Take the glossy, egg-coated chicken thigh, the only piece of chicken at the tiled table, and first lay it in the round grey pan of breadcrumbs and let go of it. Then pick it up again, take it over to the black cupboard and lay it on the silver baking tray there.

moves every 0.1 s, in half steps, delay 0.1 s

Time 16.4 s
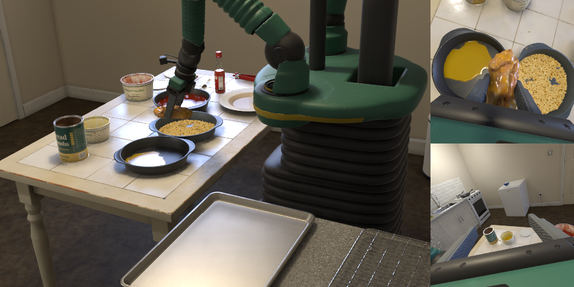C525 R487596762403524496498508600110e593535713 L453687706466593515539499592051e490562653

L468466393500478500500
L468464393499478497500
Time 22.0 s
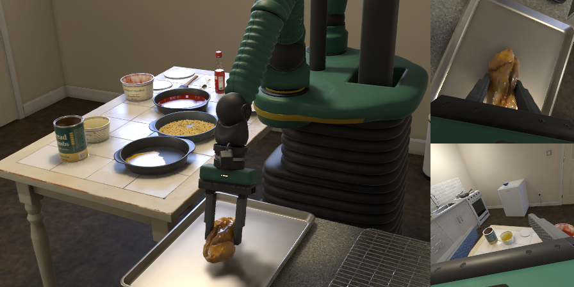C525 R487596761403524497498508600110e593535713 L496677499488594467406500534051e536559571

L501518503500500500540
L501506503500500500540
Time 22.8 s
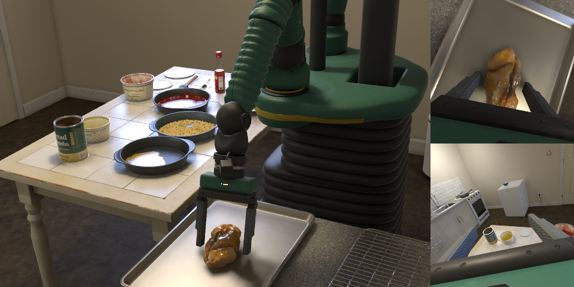C525 R487596761403524497498508600110e593535713 L496681499488594467406500534091e534562569

L505470507
L507442513
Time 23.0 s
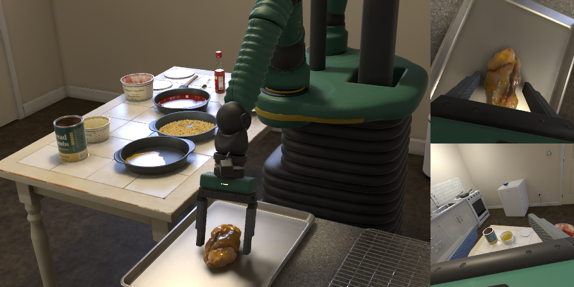C525 R487596761403524497498508600110e593535713 L496681499488594468406500534091e534562569

L509418518
L508406523
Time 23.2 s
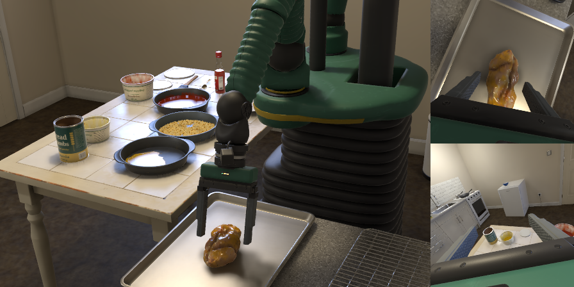C525 R487596761403524497498507600110e593535713 L497674501488594467406500534091e536558572

L508402523
L508408523
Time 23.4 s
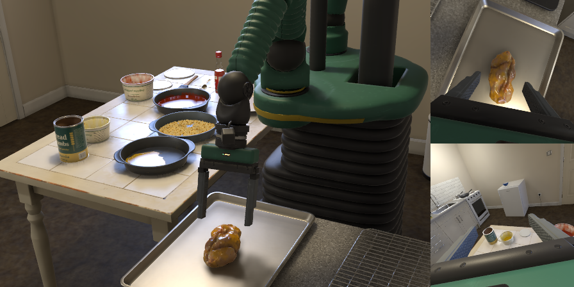C525 R487596761403524497499508600110e593535713 L498663503488593467406500534091e539553577

L507426517
L505446512
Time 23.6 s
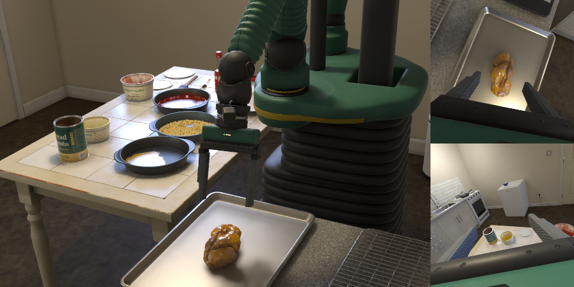C525 R487596761403524497499508600110e593535713 L499654505488593467406500534091e541549583

L502470505
hold
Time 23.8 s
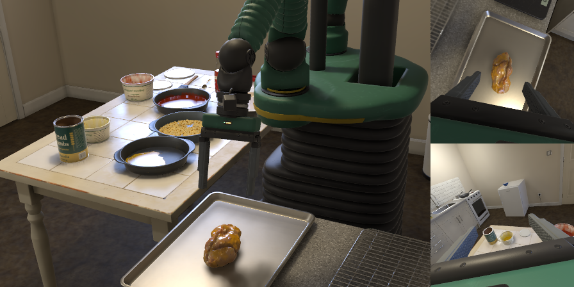C525 R487596761403524497498508600110e593535713 L499650506488594467406500534091e542547586

hold
L502498501
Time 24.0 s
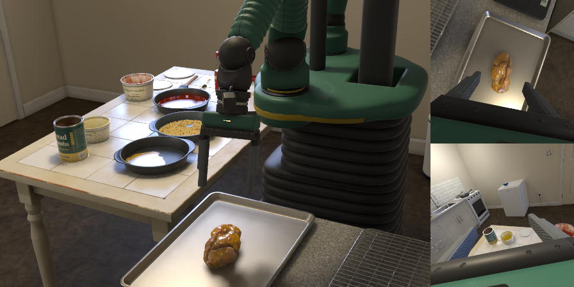C525 R487596761403524497498508600110e593535713 L499649506488594467406500534091e542546587

hold
hold
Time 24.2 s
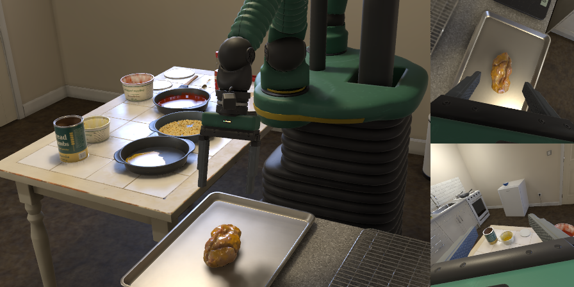C525 R487596761403524497498508600110e593535713 L499649506488594467406500534091e542546587

L503496504
L504496502
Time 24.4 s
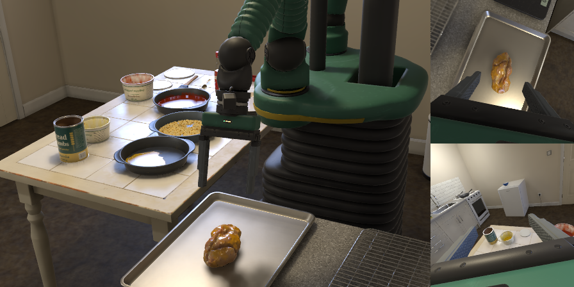C525 R487596761403524497498508600110e593535713 L499649506488594467406500534091e542546587

hold
hold
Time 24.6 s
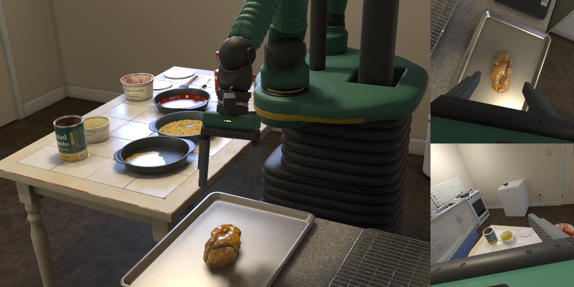C525 R487596761403524497498508600110e593535713 L499649506488594467406500534091e542546587

hold
hold
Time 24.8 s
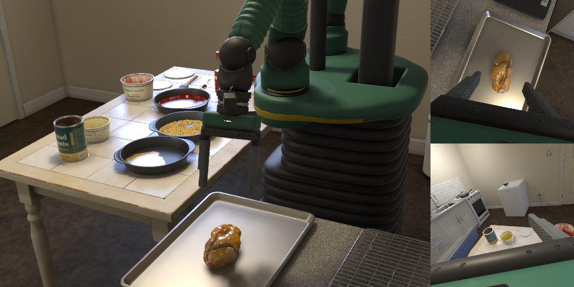C525 R487596761403524497498508600110e593535713 L499649506488594467406500534091e542546587

hold
hold
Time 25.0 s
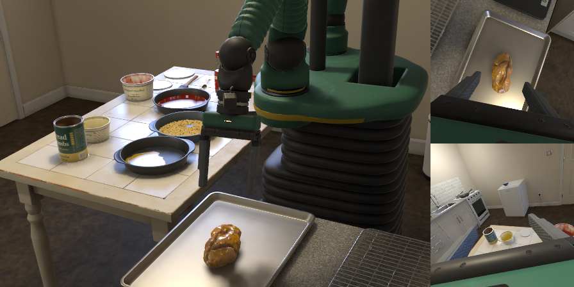C525 R487596761403524497498508600110e593535713 L499649506488594467406500534091e542546587

hold
hold
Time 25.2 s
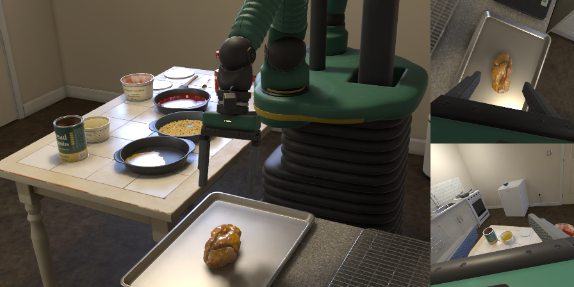C525 R487596761403524497498508600110e593535713 L499649506488594467406500534091e542546587

hold
hold
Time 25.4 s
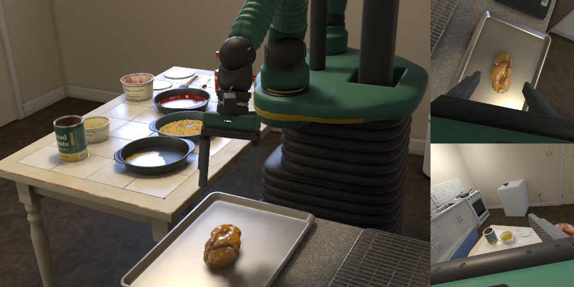C525 R487596761403524497498508600110e593535713 L499649506488594467406500534091e542546587

hold
hold
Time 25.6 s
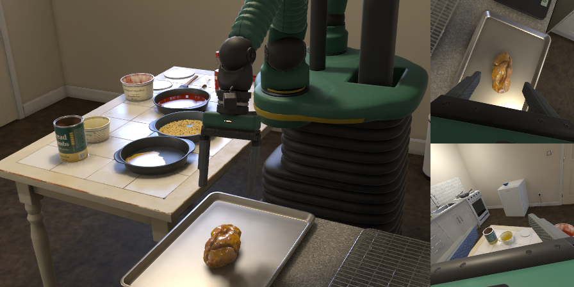C525 R487596761403524497498508600110e593535713 L499649506488594467406500534091e542546587

hold
hold
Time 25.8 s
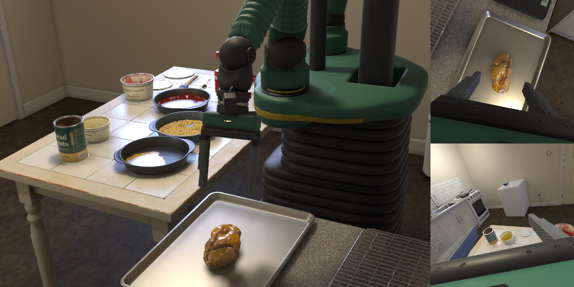C525 R487596761403524497498508600110e593535713 L499649506488594467406500534091e542546587

hold
hold
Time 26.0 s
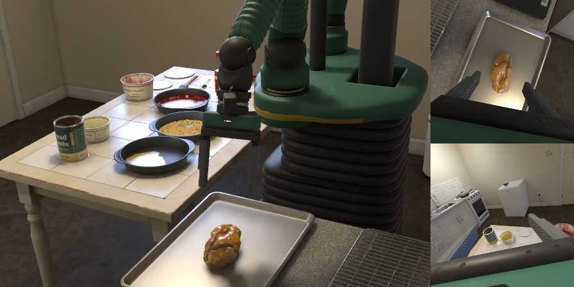C525 R487596761403524497498508600110e593535713 L499649506488594467406500534091e542546587

done
